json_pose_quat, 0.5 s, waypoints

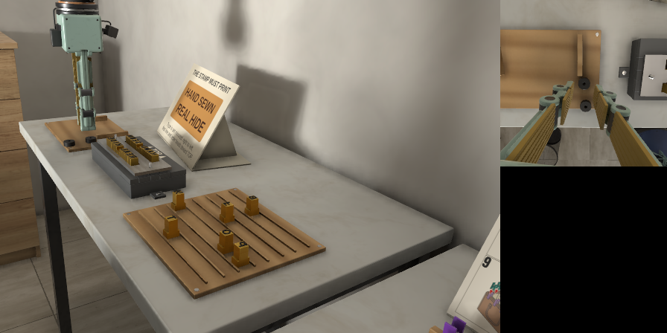R 738 570 62, 0 0 -100, -13 -99 0, 38. Camera 450 -512 369, 55 75 -36, 82 -57 6
{"arm": {"position": [0.738, 0.570, 0.062], "rotation": [0.001, -0.998, 0.066, 0.001], "gripper": 0.038}}

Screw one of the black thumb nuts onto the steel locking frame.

{"arm": {"position": [0.740, 0.569, 0.030]}}
